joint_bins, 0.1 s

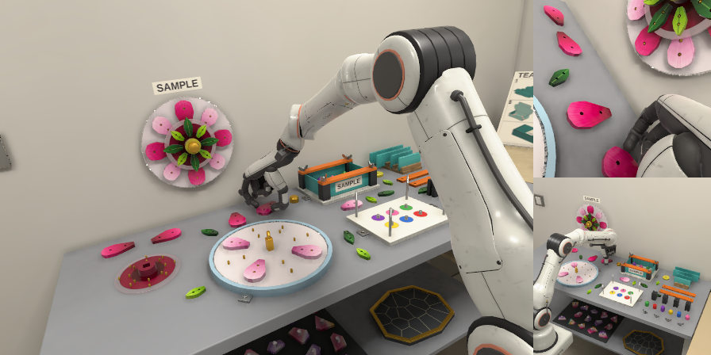R joints 6 29 84 22 51 -77, 754 35 5, 0 0 -100, 81 59 0, 23, tips 24 36 155, 23 99 157, 9 62 94, -14 58 84, -30 58 76. Torso joints 364. Base. Camera -64 338 426, 88 -34 -34, -39 -91 -11

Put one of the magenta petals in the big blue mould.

127 124 131 126 127 134 16 128 128 128 128 128 128 128 128 128 128 128 128 128 128 128 128 128 128 128
